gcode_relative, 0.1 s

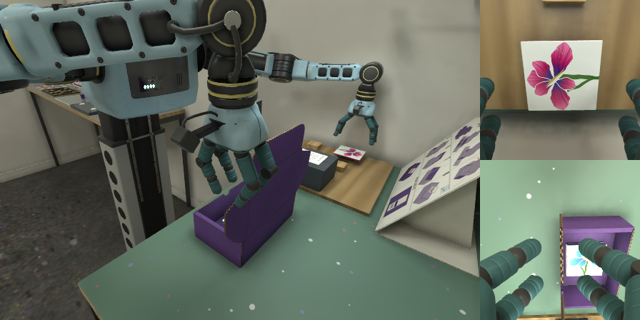R 541 -178 214, -2 10 -99, -100 1 3, 30, tips 19 -23 131, 19 23 131, -19 23 131, -19 -23 131. L 553 500 105, 0 0 -100, -100 1 0, 109, tips 19 63 131, 19 -63 131, -19 -63 131, -19 63 131. Base. Camera 733 -418 416, -55 70 -45, 78 62 3

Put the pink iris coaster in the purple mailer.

T1 G91 G1 X0.0 Y0.0 Z0.0 A0.0 B0.0 C0.0 S29.7
T2 G91 G1 X0.4 Y-0.6 Z-16.1 A0.0 B0.1 C1.0 S109.1
